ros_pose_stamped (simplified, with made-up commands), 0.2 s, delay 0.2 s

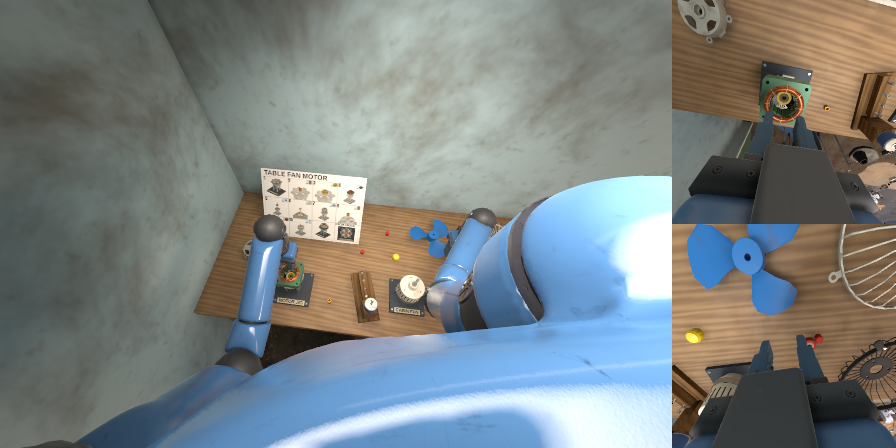R 324 -590 908, 0 0 -100, -42 -91 0, 36. L 448 19 1014, 0 0 -100, -47 -88 0, 30. Base. Camera 95 -25 1757, 50 -19 -84, -35 -94 0
right_pose: {position: {x: 0.3244, y: -0.5895, z: 0.9084}, orientation: {x: 0.976, y: -0.216, z: -0.001, w: 0.000}}
right_gripper: {position: 0.0358}
left_pose: {position: {x: 0.4483, y: 0.0189, z: 1.0140}, orientation: {x: 0.970, y: -0.241, z: 0.000, w: 0.000}}
left_gripper: {position: 0.0303}
base: {forward: 0.0000, left: 0.0000, turn_left: 0.000}

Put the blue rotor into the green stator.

left_pose: {position: {x: 0.4483, y: 0.0190, z: 1.0140}, orientation: {x: 0.970, y: -0.241, z: 0.000, w: 0.000}}
base: {forward: -0.0161, left: -0.0164, turn_left: 0.000}
